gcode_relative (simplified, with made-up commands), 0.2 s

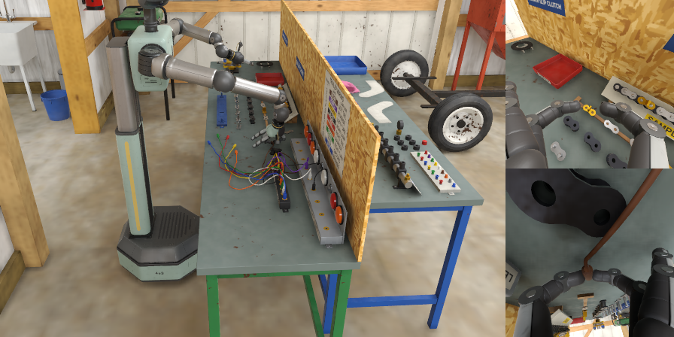R 638 -189 17, -14 44 -89, -99 -13 9, 8, tips 0 -15 128, 23 93 137, 0 10 130, -23 97 134. L 562 516 227, 73 50 -47, 57 -82 1, 25, tips 0 23 129, 23 -102 129, 0 -20 131, -23 -103 129. Base. Camera 419 -2284 1057, 5 87 -49, 100 -6 0

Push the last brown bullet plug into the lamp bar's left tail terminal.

T1 G91 G1 X-0.7 Y-0.2 Z18.8 A0.0 B0.0 C0.0 S0.0
T1 M100 (thumb) 0.0 -4.1 2.6
T1 M100 (index) 0.0 -3.6 2.1
T1 M100 (middle) 0.0 4.7 5.3
T1 M100 (ring) 0.0 -4.2 3.0
T2 G91 G1 X0.0 Y0.0 Z0.0 A0.0 B0.0 C0.0 S25.4
